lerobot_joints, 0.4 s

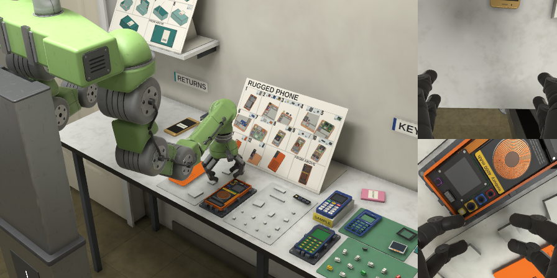R joints -14 9 33 58 138 122 3, 539 -85 33, 0 0 -100, -85 52 0, 52, tips 18 -34 133, 18 34 133, -18 34 134, -18 -34 133. L joints 19 0 74 31 130 134 -159, 532 357 164, 0 0 -100, 0 -100 0, 126, tips 18 74 147, 18 -74 147, -18 -74 147, -18 74 147. Torso joints 781. Base. Camera -617 -1088 1077, 63 59 -50, 66 -75 -3
{"right_j1.pos": -13.8, "right_j2.pos": 8.5, "right_j3.pos": 32.5, "right_j4.pos": 57.6, "right_j5.pos": 137.8, "right_j6.pos": 122.0, "right_j7.pos": 3.3, "right_grip.pos": 41, "right_thumb_x.pos": 18.5, "right_thumb_y.pos": -33.9, "right_thumb_z.pos": 133.3, "right_index_x.pos": 18.4, "right_index_y.pos": 34.1, "right_index_z.pos": 133.4, "right_middle_x.pos": -18.4, "right_middle_y.pos": 33.8, "right_middle_z.pos": 133.5, "right_ring_x.pos": -18.4, "right_ring_y.pos": -33.9, "right_ring_z.pos": 133.4, "left_j1.pos": 19.4, "left_j2.pos": 0.5, "left_j3.pos": 74.5, "left_j4.pos": 31.0, "left_j5.pos": 130.0, "left_j6.pos": 134.4, "left_j7.pos": -159.4, "left_grip.pos": 100, "left_thumb_x.pos": 18.4, "left_thumb_y.pos": 74.0, "left_thumb_z.pos": 146.6, "left_index_x.pos": 18.4, "left_index_y.pos": -74.1, "left_index_z.pos": 146.5, "left_middle_x.pos": -18.4, "left_middle_y.pos": -74.1, "left_middle_z.pos": 146.5, "left_ring_x.pos": -18.4, "left_ring_y.pos": 74.1, "left_ring_z.pos": 146.5, "t1.pos": 781.4, "forward.pos": 0.0, "left.pos": 0.0, "turn_left.pos": 0.0}

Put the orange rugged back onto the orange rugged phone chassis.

{"right_j1.pos": -22.3, "right_j2.pos": 19.2, "right_j3.pos": 22.8, "right_j4.pos": 54.8, "right_j5.pos": 139.9, "right_j6.pos": 118.6, "right_j7.pos": 49.5, "right_grip.pos": 42, "right_thumb_x.pos": 18.5, "right_thumb_y.pos": -33.9, "right_thumb_z.pos": 133.3, "right_index_x.pos": 18.4, "right_index_y.pos": 34.5, "right_index_z.pos": 133.5, "right_middle_x.pos": -18.4, "right_middle_y.pos": 33.8, "right_middle_z.pos": 133.4, "right_ring_x.pos": -18.4, "right_ring_y.pos": -34.7, "right_ring_z.pos": 133.3, "left_j1.pos": 19.5, "left_j2.pos": 0.4, "left_j3.pos": 74.5, "left_j4.pos": 31.0, "left_j5.pos": 130.1, "left_j6.pos": 134.4, "left_j7.pos": -159.4, "left_grip.pos": 100, "left_thumb_x.pos": 18.4, "left_thumb_y.pos": 74.0, "left_thumb_z.pos": 146.6, "left_index_x.pos": 18.4, "left_index_y.pos": -74.1, "left_index_z.pos": 146.5, "left_middle_x.pos": -18.4, "left_middle_y.pos": -74.1, "left_middle_z.pos": 146.5, "left_ring_x.pos": -18.4, "left_ring_y.pos": 74.1, "left_ring_z.pos": 146.5, "t1.pos": 781.4, "forward.pos": 0.2, "left.pos": 0.0, "turn_left.pos": 0.0}
